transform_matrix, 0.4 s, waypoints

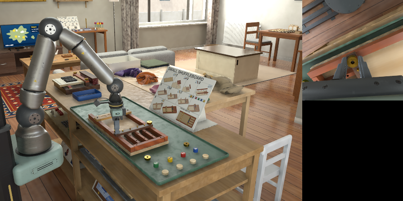R 348 -218 77, 0 0 -100, 61 79 0, 25. Base. Camera -558 -1156 693, 73 59 -34, 63 -78 0
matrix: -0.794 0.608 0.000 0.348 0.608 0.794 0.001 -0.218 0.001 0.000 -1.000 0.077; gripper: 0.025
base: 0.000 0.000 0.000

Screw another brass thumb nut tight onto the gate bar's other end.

matrix: -0.809 0.588 0.000 0.348 0.588 0.809 0.001 -0.218 0.001 0.000 -1.000 0.077; gripper: 0.040
